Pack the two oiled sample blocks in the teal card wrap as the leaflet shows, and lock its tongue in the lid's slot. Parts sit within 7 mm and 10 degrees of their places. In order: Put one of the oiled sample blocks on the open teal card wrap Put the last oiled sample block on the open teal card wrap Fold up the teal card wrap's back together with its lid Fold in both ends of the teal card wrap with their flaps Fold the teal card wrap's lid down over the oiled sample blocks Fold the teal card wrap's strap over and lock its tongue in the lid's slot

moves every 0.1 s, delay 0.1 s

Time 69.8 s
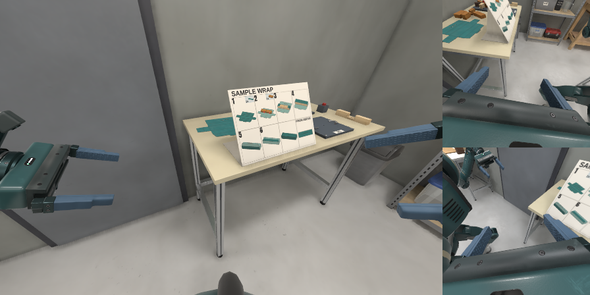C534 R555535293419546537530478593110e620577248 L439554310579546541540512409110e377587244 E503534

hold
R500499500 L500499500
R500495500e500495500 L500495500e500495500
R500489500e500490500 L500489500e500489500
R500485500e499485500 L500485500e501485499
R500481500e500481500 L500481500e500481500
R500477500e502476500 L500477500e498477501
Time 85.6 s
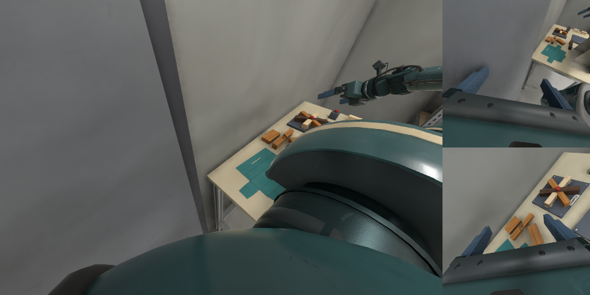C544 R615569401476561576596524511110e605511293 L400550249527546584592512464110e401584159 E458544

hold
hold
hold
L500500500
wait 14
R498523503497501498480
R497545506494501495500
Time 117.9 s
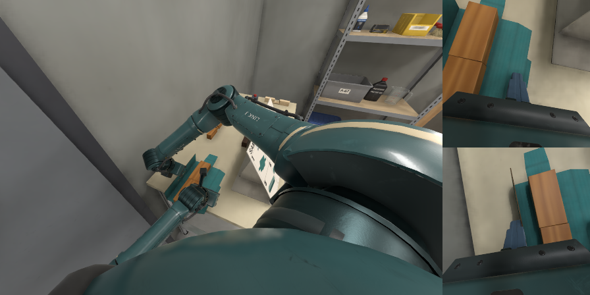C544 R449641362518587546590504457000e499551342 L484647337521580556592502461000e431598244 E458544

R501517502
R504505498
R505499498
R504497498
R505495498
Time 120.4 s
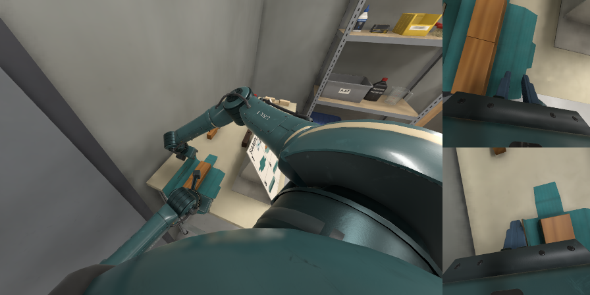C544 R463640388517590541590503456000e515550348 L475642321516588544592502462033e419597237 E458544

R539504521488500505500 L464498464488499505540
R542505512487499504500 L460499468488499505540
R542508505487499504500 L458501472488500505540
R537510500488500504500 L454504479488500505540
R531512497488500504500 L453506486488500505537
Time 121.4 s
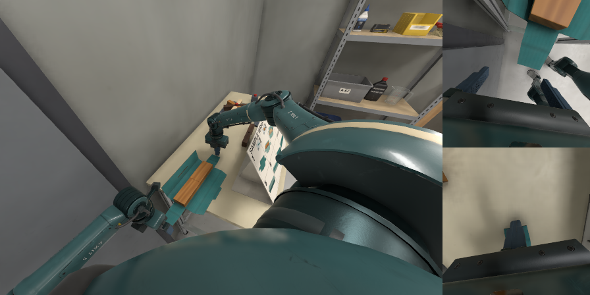C544 R493647395502600501590498457000e538554350 L435646302499600503592502461110e404588234 E458544

R501508500500500500500 L498510500
R500506500 L500506500
hold
hold
L500501500
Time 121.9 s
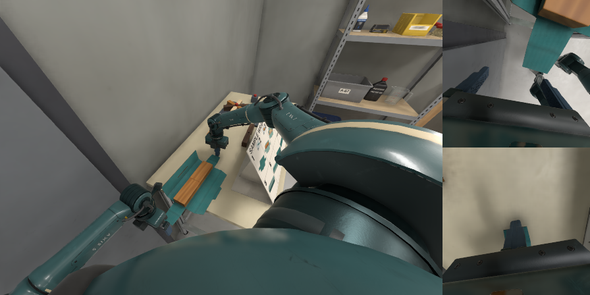C544 R493648395502600501590498457000e537555350 L434649302497600500592503461110e404589235 E458544

hold
L500501501
L500501501
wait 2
R500497500 L500493501
R501490500 L499486501
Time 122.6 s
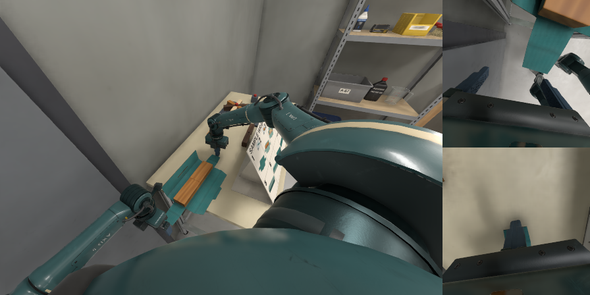C544 R493648395502600500590498457000e537554350 L434649302497600500592503461110e404589235 E458544

R505484500500501500500 L498483503500501500500
R509485498500502500500 L498485505500502500500
R509496498500503500500 L498496506500502500500
R508507498500503500500 L498506505500503500500
R505510499500503500500 L498509503499503500500
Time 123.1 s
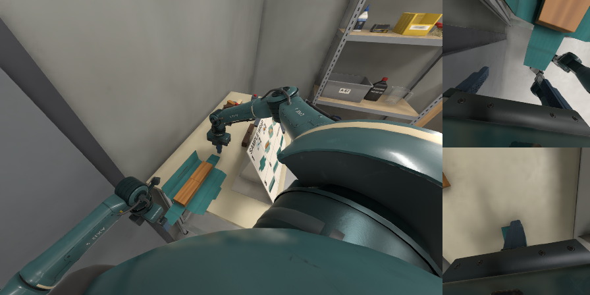C544 R496644394502600500589498454000e543551350 L433643304497600500591503459110e403586237 E458544

R502509500500503500500 L499508501500502500500
R500509500 L500509501
R500510499 L500510500500501500500
L500506500
R500502500
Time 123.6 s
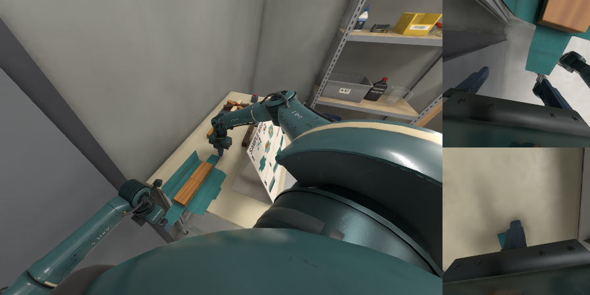C544 R497649393502600500587498451000e542554350 L433648305497600499590503456110e404587237 E458544

hold
hold
hold
R497501495 L503500505
R495501491 L505499509
R496500493 L503497507
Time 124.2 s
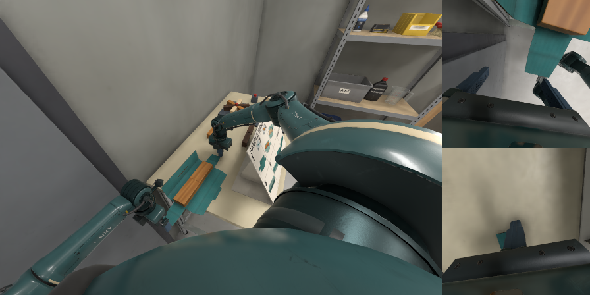C544 R497649392502600501587498451000e542553350 L434648306497600499590503456110e406587238 E458544

R498499495 L501496504
hold
hold
hold
R498500497495500502500 L503498503505499498500
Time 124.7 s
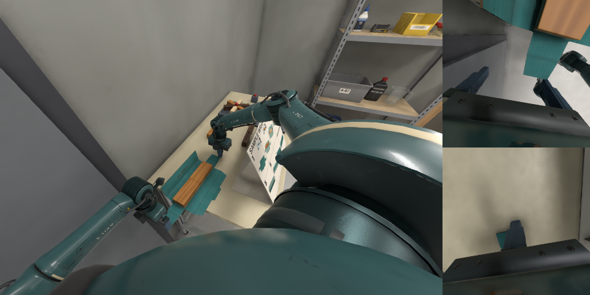C544 R497648392503600502587498451000e542553350 L434648306496600498589503455110e406586239 E458544

R498498497491500504500 L503497503509499495500
R498496496488500506500 L503495503513499493500
R497493495486500508500 L503492504516499492500
R496490494489500506500 L504490505517499491500e491508470
R495488493494500503500 L504488507517499490500e493508471
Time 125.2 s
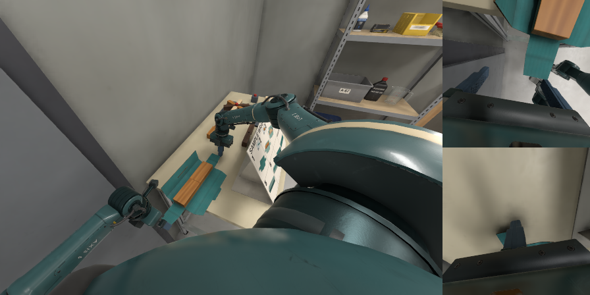C544 R496645391493598483587498451000e542555349 L434645307508597521589503455110e400589227 E458544

R495487492 L505487509518499491500
R495487491 L505487510517500492500
R495487490 L505488510512500494500
R495488490 L505489510506499496500
R495489490 L506491511
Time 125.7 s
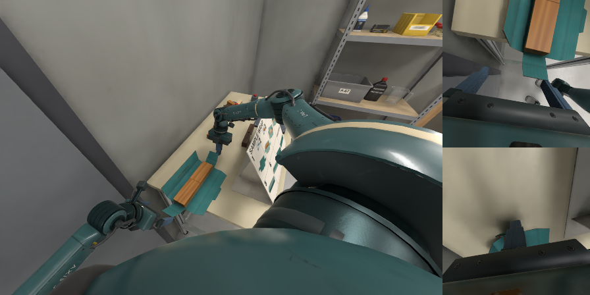C544 R494638386492598481587498451000e546551350 L437638312519588544590503456110e398592219 E458544

R494491490 L506494512499500501500
R494494489 L505497512496500502500
R494495488 L505498513495500503500
R493496488 L506498513494500503500
R493496488 L506497513494499504500
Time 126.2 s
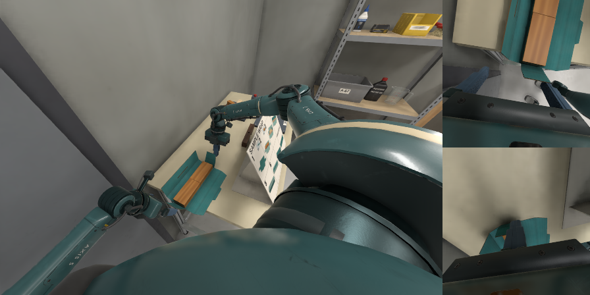C544 R490635380492598481587498451000e548549350 L440636319516591537589502455110e402590230 E458544

R493497487 L506499513493499504500
R494498488e499494501 L505500512493500504500
R494499489502500499500e499494501 L503500507496500502500
R494500489505499498500
R495502488508499495500
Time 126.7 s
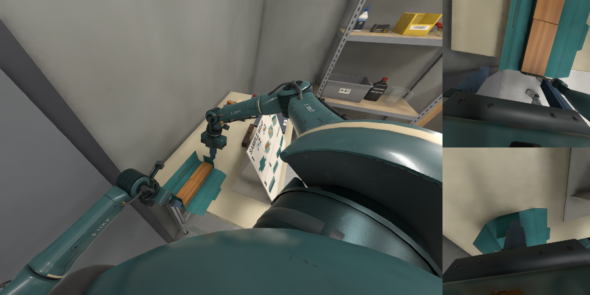C544 R486634374493599485587498451000e548546350 L442636324512595529590503456110e406587239 E458544

R494504489511500494500
R494508491510500495500
R496512493506500497500 L501500500499500501500
R498514496503500498500 L501498502495500503500
R500516499 L501495504491499504500
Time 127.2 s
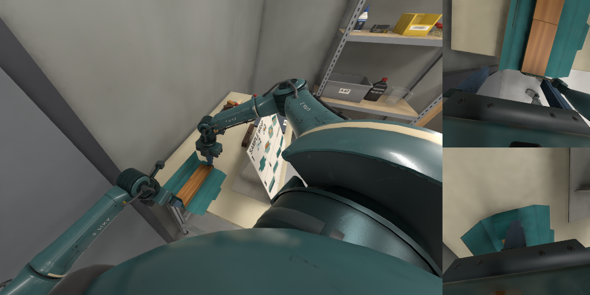C544 R484638370502600499587498451000e544546351 L443635324510596526589503455110e407586241 E458544

R501511500500500500500 L502496507489499506500
L503500509487499507500
L504505510487499507500
L504508510488499506500
L503512506493500504500
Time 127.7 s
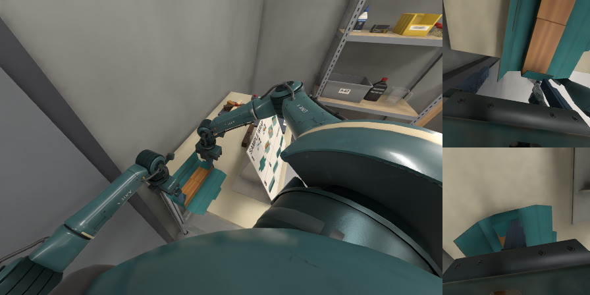C544 R484640370502600499587498451000e544547351 L444636328499600503590502456110e419578257 E458544

R500504502 L500515504
R493504505 L491511506
R485504509 L483505508
R487504507 L485505507
R495504503
